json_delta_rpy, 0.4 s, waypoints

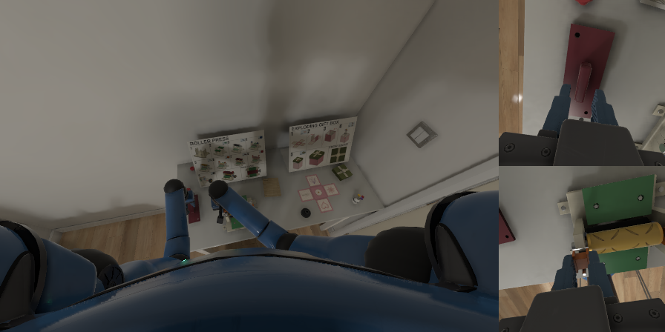R 361 97 138, -1 1 -100, 14 -99 -1, 20. L 418 297 68, 0 0 -100, 19 -98 0, 30. Base. Camera 99 -4 941, 53 -3 -85, -6 -100 0

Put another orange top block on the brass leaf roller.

{"right": {"position": {"x": -0.9, "y": 0.3, "z": -6.4}, "rotation": {"roll": -0.6, "pitch": -0.4, "yaw": 0.0}, "grip": 0.00}, "left": {"position": {"x": 0.0, "y": -0.1, "z": 0.0}}, "base": {"forward": 0.0, "left": 0.1, "turn_left": 0.0}}
